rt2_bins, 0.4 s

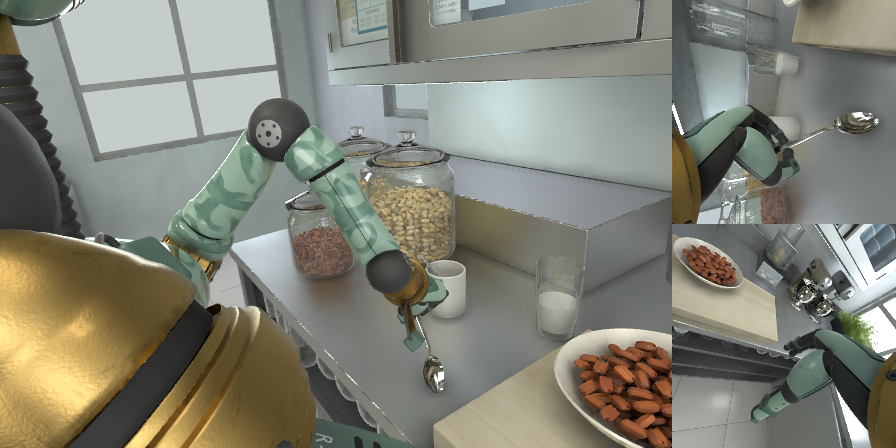R 346 -257 312, 0 0 -100, 100 0 0, 81, tips 13 -10 103, 18 89 104, 3 90 105. L 387 267 115, -27 48 -83, -83 -56 -6, 2, tips 14 -27 90, 15 -47 92, 5 -37 59. Camera 341 -340 504, -10 93 -34, 99 7 -11

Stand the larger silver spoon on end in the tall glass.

0 128 128 128 128 128 128 0 128 128 128 128 128 128 128 128 128 133 120 142 145 141 128 254 128 128 128 128 128 128 128 128 128
